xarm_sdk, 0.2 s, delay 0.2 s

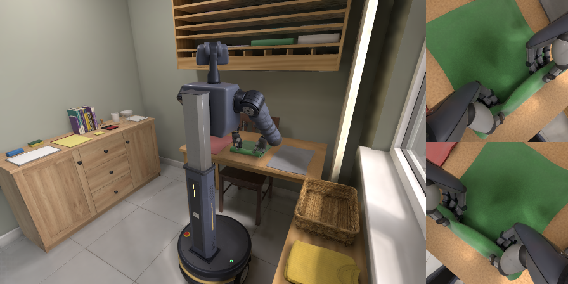R 446 -70 69, -81 12 -58, 59 24 -77, 5, tips 16 36 123, 21 57 125, 4 55 124, -12 53 121, -28 56 109. L 429 63 69, -76 -29 -58, -63 11 77, 5, tips 16 -36 123, 21 -56 125, 5 -55 124, -12 -53 121, -27 -56 110. Base. Camera -924 -710 788, 74 55 -39, 59 -81 -3
right.set_servo_cartesian([446.2, -70.3, 69.0, -126.6, -15.3, 92.7])
right.set_gripper_position(41)
right.move_thumb(16.4, 36.4, 123.4)
right.move_index(20.9, 57.1, 125.0)
right.move_middle(4.3, 55.1, 123.8)
right.move_ring(-12.1, 53.5, 121.0)
right.move_little(-28.0, 56.1, 109.5)
left.set_servo_cartesian([428.7, 63.3, 69.1, 126.8, -15.4, -80.1])
left.set_gripper_position(42)
left.move_thumb(15.8, -36.0, 123.1)
left.move_index(21.3, -56.3, 124.6)
left.move_middle(4.7, -55.3, 123.5)
left.move_ring(-12.3, -53.2, 121.3)
left.move_little(-27.4, -56.4, 109.5)
base.move(0.0, 0.0, 0.0)

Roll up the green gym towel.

right.set_servo_cartesian([450.2, -70.7, 67.9, -130.9, -15.3, 93.8])
right.set_gripper_position(32)
right.move_thumb(15.4, 36.8, 122.8)
right.move_index(20.9, 59.2, 125.1)
right.move_middle(4.2, 62.9, 124.8)
right.move_ring(-13.1, 60.2, 122.7)
right.move_little(-28.9, 61.6, 110.4)
left.set_servo_cartesian([433.0, 63.9, 68.9, 130.8, -15.4, -81.2])
left.move_thumb(15.7, -35.9, 122.3)
left.move_index(21.1, -59.1, 124.8)
left.move_middle(4.2, -63.0, 124.8)
left.move_ring(-13.3, -60.0, 122.3)
left.move_little(-28.5, -61.5, 110.6)
base.move(0.1, 0.0, 0.0)
